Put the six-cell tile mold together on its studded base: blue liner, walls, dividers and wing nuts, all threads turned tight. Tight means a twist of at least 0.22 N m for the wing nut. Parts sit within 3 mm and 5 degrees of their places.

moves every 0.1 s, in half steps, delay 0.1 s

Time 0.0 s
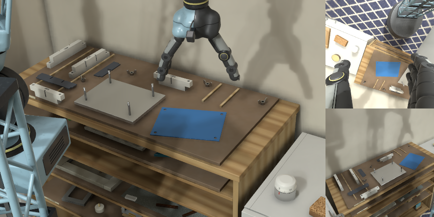C533 R514668553501600500403501526152t500408676i530590678m500590678r470590678e421539515

hold
Rt500498499i500503499m500503499r500503499
Rt500490494i500510495m500510495r500510495
Rt500480487i500520488m500520488r500520488
Rt500475482i500519488m500519488r500519488
Rt500479484i500519487m500519487r500519487
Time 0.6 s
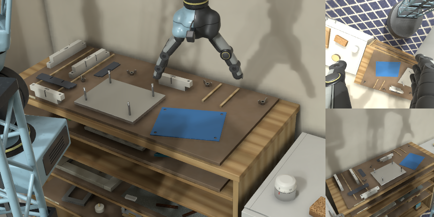C533 R514668553501600500403501526152t500396669i530604671m500604671r470604671e421539515

Rt500488489i500512491m500512491r500512491
hold
Rt500498498
Rt500500501i500500499m500500499r500500499
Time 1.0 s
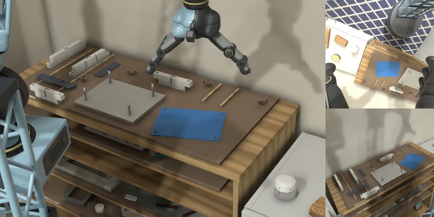C533 R513668553501600500403501526152t500381656i530618661m500618661r470618661e421539515

R502520520500514500500t500504504i500496502m500496502r500496502
R506552549500538500500t500508507i500492504m500492504r500492504
R508576570500554500500t500511509i500490507m500490507r500490507
R508582576500556500500t500512509i500489508m500489508r500489508
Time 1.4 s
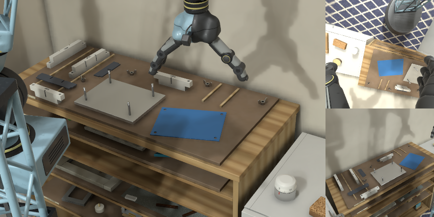C533 R514675559500600500409500542152t500385660i530613663m500613663r470613663e426540516

R504580574500556500500t500513509i500489508m500489508r500489508
R505580575501558499500t500503502i500498501m500498501r500498501
R508582578501560499500t500509505i500495502m500495502r500495502
R508584578501560499500t500500501i500498502m500498502r500498502
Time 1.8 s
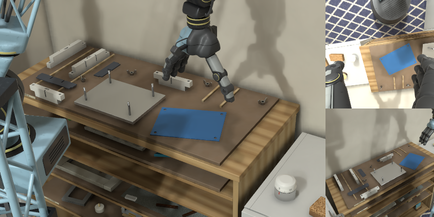C533 R516693575500600500435500576152t500395668i530603670m500603670r470603670e442546524

R508584578501560499500t500502502i500497503m500497503r500497503
R508584578501560499500t500502502i500497502m500497502r500497502
R508582578501560499500t500507504
R507582577501560499500t500515507i500493503m500493503r500493503
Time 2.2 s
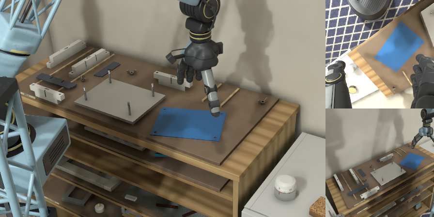C533 R517711592500600500475500597152t500398671i530600673m500600673r470600673e456555538

R508582578501560499500t500501500i500499501m500499501r500499501
R508584578501560499500t500503501
R506568564501548499500t500505503i500498501m500498501r500498501
R504534534501524499500t500507503
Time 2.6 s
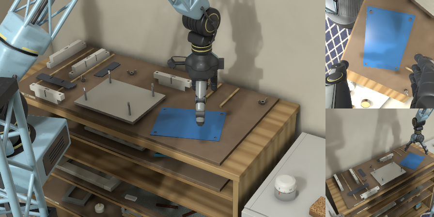C533 R519728608499600500518500598152t500405674i530598674m500598674r470598674e464567557

R502506509t500495497i500501500m500501500r500501500
R500498497501500499500t500492496i500502500
Ri500502499m500502499r500502499
hold
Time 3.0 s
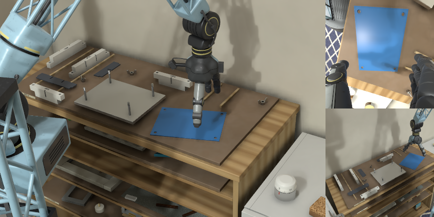C533 R519731611500600501524499597152t500403673i530598674m500598674r470598674e465571562

R499512499t500502501i500496502m500496502r500496502
R499538499t500505502i500497501m500498501r500498501
R497558497t500502501i500500501m500501500r500501500
R497558497i500499501m500498501r500498501
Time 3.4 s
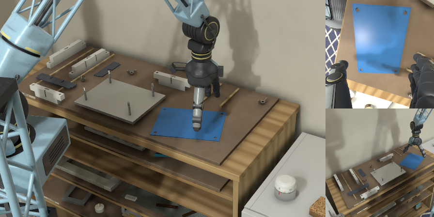C533 R519736611500600501524499597152t500404674i530595675m500596675r470596675e467572563

R497548497i500500501m500499500r500499500
R497536500t500504502i500497501m500497501r500497501
R500524500t500499500i500498501m500501500r500501500
R500510500t500501501i500497501m500501500r500501500
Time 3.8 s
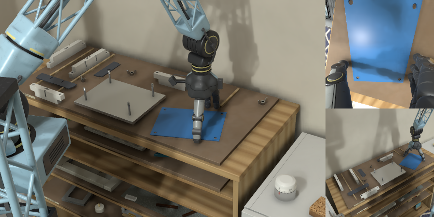C533 R518745610500600501524499597152t500405674i530594676m500594675r470594675e471578567

Rt500504502i500497501m500498501r500498501
Rt500501500i500501500m500498501r500498501
Rt500503502i500497502m500497502r500497502
Rt500506501i500494501m500495502r500495502
Rt500510502m500492502r500491502
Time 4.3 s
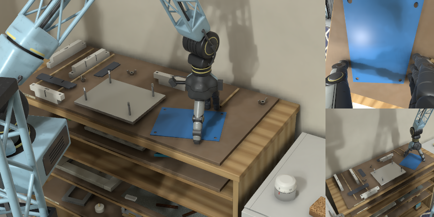C533 R518746610500600501524499597152t500404674i530593677m500593676r470594676e471579568

Rt500505501m500490501r500490501
Rt500505501i500495501m500494501
Rt500502502i500498501m500500501r500499501
Rt500506503i500498501m500500501r500500501
Rt500507503i500498501m500498501r500499502
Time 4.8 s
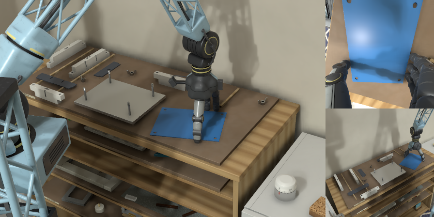C533 R518745610500600501524499597152t500409675i530587678m500586678r470586677e471579568

Rt500506502i500497501r500497501
Rm500497501
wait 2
R493504498500488500500
R486504496500476500500
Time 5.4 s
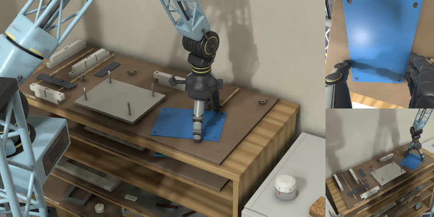C533 R518745610500600501523499597152t500411676i530586678m500587678r470586678e471579568

R483504496500468500500
R483504496500468500500
R483504496500468500500
R480504496500468500500
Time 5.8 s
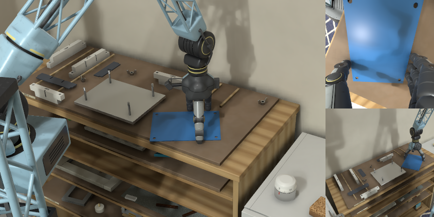C533 R515745610500600501502499600152t500411676i530586678m500587678r470586678e471578566

R480504496500466500500
R480504496500468500500
R479504494501468501500
R478504496501468501500
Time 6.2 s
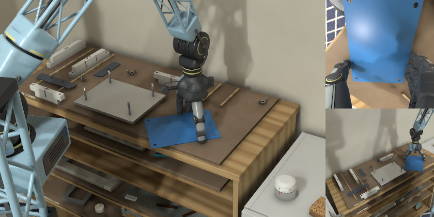C533 R511745609500600501480499598152t500411676i530586678m500587678r470586678e472577563

R478504496500468500500
R478504496500468500500
R478504496500466500500
R476504494500468503500
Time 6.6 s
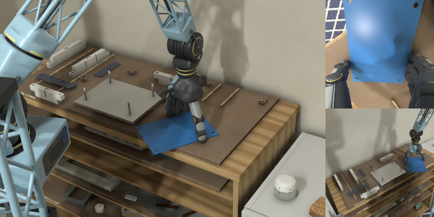C533 R506745608500600501458499591152t500411676i530586678m500586678r470586678e472576561

R475504496500468503500
R473504494500468500500
R473504494500468500500
R473504494500468500500
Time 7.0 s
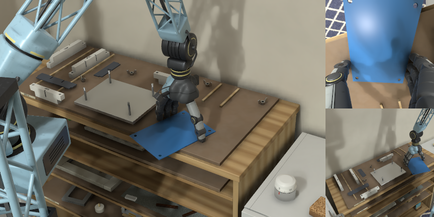C533 R502745607500600501439499579152t500411676i530586678m500586678r470586678e472575559

R474504491500468500500
R474504491500466500500
R471504491499466501500
R472504493499468501500
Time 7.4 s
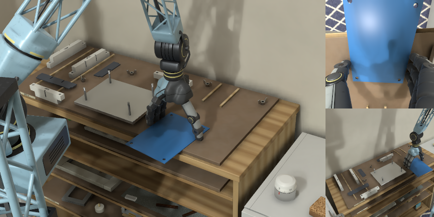C533 R496745605500600501422499563152t500411676i530586678m500586678r470586678e471574558

R471504491499468501500
R472504490500470500500
R482504495501480501500
R492504497
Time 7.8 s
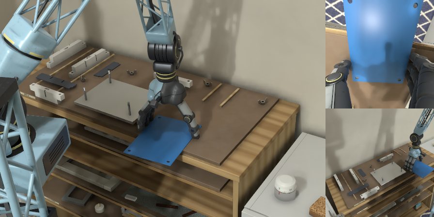C533 R491745604500600501411500545152t500411676i530586678m500586678r470586678e471572556

hold
hold
Rt500504501
Rt500501500i500499500m500499500r500499500
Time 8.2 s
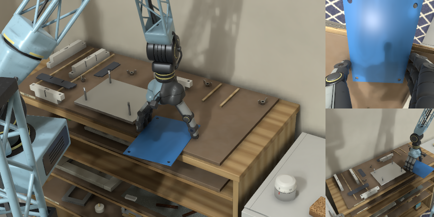C533 R490745604500600501410499544152t500411676i530586678m500586678r470586678e471572556

Rt500499500i500501500m500501500r500501500
hold
Rt500499501i500502500m500502500r500502500
hold
Rt500497500i500503500m500503500r500503500
Rt500493497i500507498m500507498r500508498
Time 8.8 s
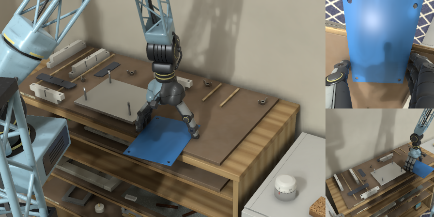C533 R490745604499600501410499544152t500408676i530588678m500588678r470588678e471572556

Rt500489494i500509496m500512495r500513495
Rt500489493i500508496m500512493r500510495
R500502500500500500500t500491493i500505497m500506496r500504497
R500500500t500497498m500500499
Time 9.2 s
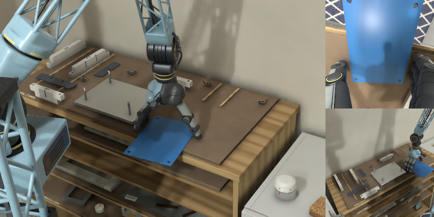C533 R490746604499600501410499544152t500399671i530597675m500599674r470599674e471573556

Rt500501501
Rt500503502
R500498497
R496484493
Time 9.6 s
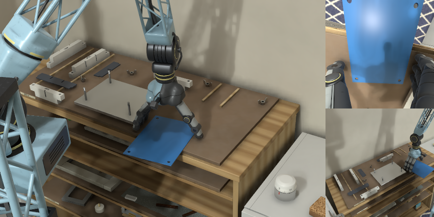C533 R490746604499600501410499544152t500397670i530599673m500599673r470599673e471573556

R491472481
R481476461
R471488443501500501500
R469496434
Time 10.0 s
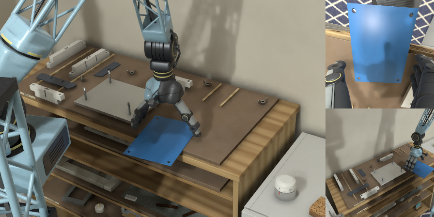C533 R488742599500600501410499543152t500398670i530599673m500599673r470599673e468568552

R469494431500500503500
R467494433
R470496439
R480498459
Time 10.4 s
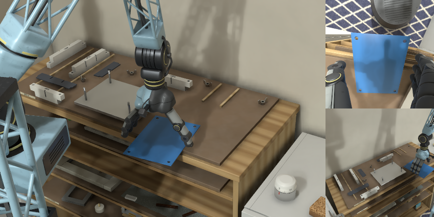C533 R482741585498600501410498543152t500398670i530599673m500599673r470599673e465564546

hold
hold
hold
R499522501501502501500
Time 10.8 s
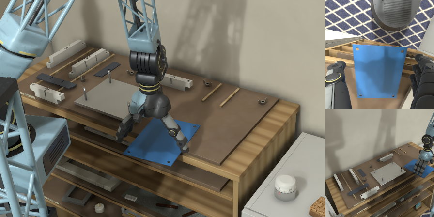C533 R479740580498600501410498543152t500398670i530599673m500599673r470599673e464562544

R499540501
R501544501
R501532501
R499526499
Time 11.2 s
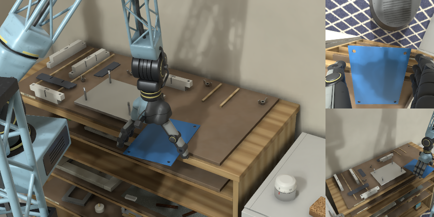C533 R479747580497600502410497544152t500398670i530599673m500599673r470599673e468567549

R500526500
hold
R500506500
R499500499
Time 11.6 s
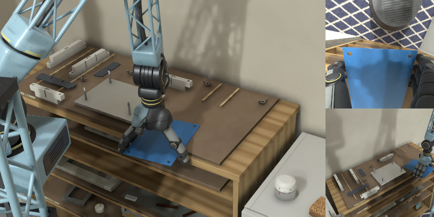C533 R479752580497600502410497544152t500398670i530599673m500599673r470599673e470570553

Ri500497502m500499501r500498501
Rt500504503i500494504m500495503r500495503
Rt500508505i500491505m500492505r500491505
Rt500511505i500493503m500490504r500490504
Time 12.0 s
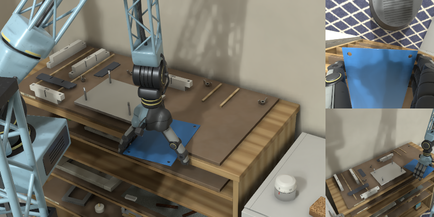C533 R479752580497600502410497544152t500399671i530597675m500598674r470598674e470570554

Rt500501501i500497501m500495503r500496503
Rt500504502i500495502m500498501r500499501
Rt500515506i500490504m500494502r500494502
Rt500528510i500485505m500488504r500487504
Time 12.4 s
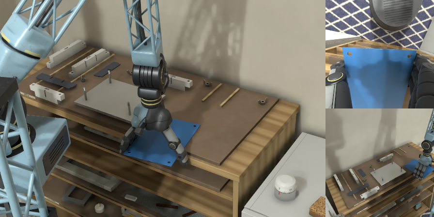C533 R479752580498600502410497544152t500401673i530592677m500593677r470593677e469570554

R500500500499500501500t500529510i500484506m500486505r500486505
Rt500529509i500481505m500484506r500484506
hold
Rt500528509
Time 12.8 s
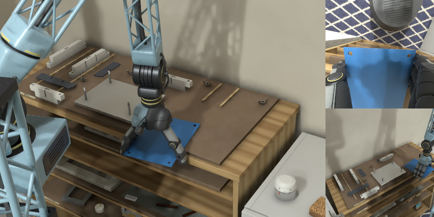C533 R479752580498600501410497544152t500406675i530591678m500591677r470591677e469570554

Rt500527509i500483505
hold
R500498500t500524509i500485505m500487505r500487505
R500492500t500521507i500487504m500489504r500489504
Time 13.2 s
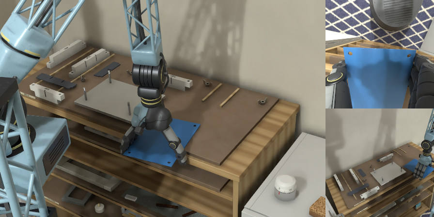C533 R479751580498600501410498544152t500406675i530590678m500591678r470591678e469570554

R500484500t500519507i500488504m500490504r500490504
R500480500t500523508i500486504m500488504r500488504
R499486501t500521508i500487505m500489504r500489504
R500494500t500519507i500488504m500490503r500490503
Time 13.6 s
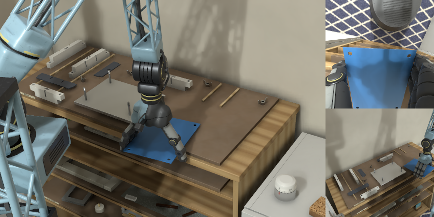C533 R479748580497600501410497544152t500405674i530590677m500591678r470591678e468568551

Rt500518507m500491503r500491503
Rt500517507i500489504m500492503r500492503
R499492501t500516506m500493503r500493503
R499460501t500515506i500490504
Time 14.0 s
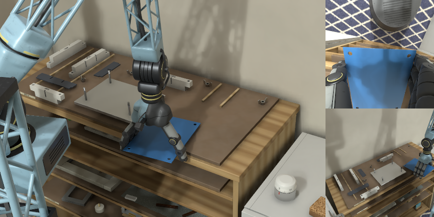C533 R479748580497600501410497544152t500405674i530590678m500591678r470591678e468568550

R500424500t500516506i500489502m500492502r500492503
R499402501i500491502m500493502r500493502
R496402511501496501500t500508503i500498500m500496501r500496501
R488428540501478501500t500503501m500498500r500498500
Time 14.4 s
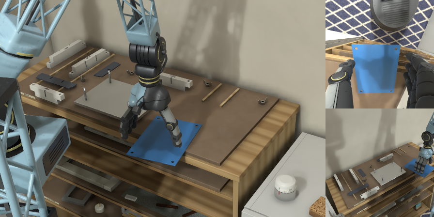C533 R479732581498600501410497544138t500420680i530578681m500582681r470582681e461559539

R477456571500456500500t500489496i500508498m500506498r500506498
R465482600500438500500t500493497i500506498m500504498r500505498
R460494615500430500500t500498499i500502499m500501499r500502499
R459500616500428500500t500504501i500498501m500498501r500498501
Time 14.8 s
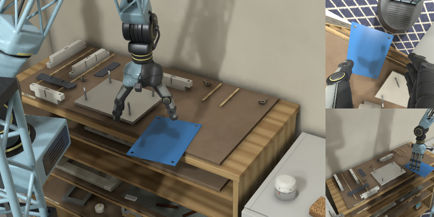C533 R473724597498600500401498511146t500415679i530584679m500585679r470586679e457555537

R457500618500428500500i500498501m500499501r500498501
R457500618501428501500t500494497i500504499m500504499r500503499e539544553
R459500619501428501500i500505498m500504498e539548553
R460500618501430501500r500503498e536552559
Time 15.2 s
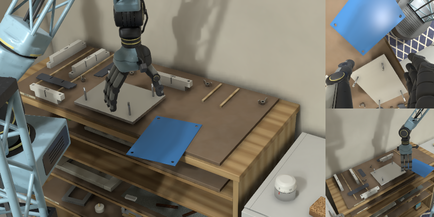C533 R465723622498600498409497459146t500416678i530584679m500585679r470585680e463563549

R459504614501432501500e532554563
R464516596503442500500e527554564
R478522560501464499500e518540545
R493514522501486499500e506518519
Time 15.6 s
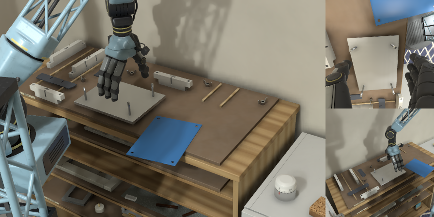C533 R457726644498600497437497422152t500411676i530587678m500587678r470587678e470575562

hold
R500496497
hold
hold
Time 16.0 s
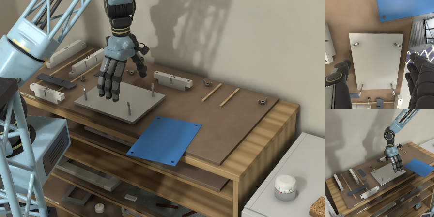C533 R456726645499600498439497421152t500411676i530587678m500587678r470587678e471577564

R508486479500512500500t500497500i500503500m500503500r500503500
R518478454500526500500t500493498i500507498m500507498r500507498
R529492421500544500500t500491496i500509496m500509496r500509496
R539518396500558500500t500491495i500508495m500508495r500509495
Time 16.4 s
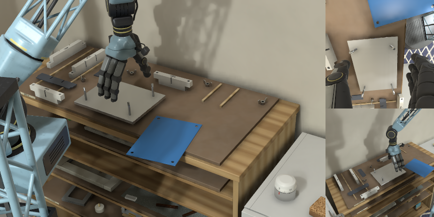C533 R459724639499600498430498429152t500406675i530592677m500592677r470592677e470573560

R544532384500566500500i500506497m500506497r500506497
R546532380500568500500
R544532381500568500500
R544532384499566499500
